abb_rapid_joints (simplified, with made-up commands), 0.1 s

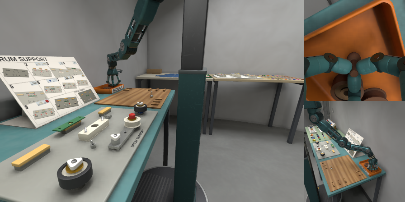R joints 31 41 43 -16 -47 -155, 556 -316 18, -1 1 -100, -65 76 1, 7, tips 0 -13 136, 10 6 136, -10 6 136. Torso joints 774. Base. Camera -168 720 234, 33 -90 -28, -94 -34 -1
MoveAbsJ [31.4,40.8,43.5,-15.5,-47.3,-155.4], v10, fine, tool0;
g_MoveTo 7.4;
Set_thumb [0.0,-12.9,135.6];
Set_index [10.2,5.9,135.6];
Set_middle [-9.7,5.6,135.7];
Set_torso [774.0];
Set_base [0.0,0.0,0.0];

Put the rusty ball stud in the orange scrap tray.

MoveAbsJ [31.4,40.9,43.4,-15.5,-47.3,-155.4], v10, fine, tool0;
g_MoveTo 11.1;
Set_thumb [0.0,-15.1,135.5];
Set_index [12.5,7.0,135.6];
Set_middle [-12.0,6.8,135.7];
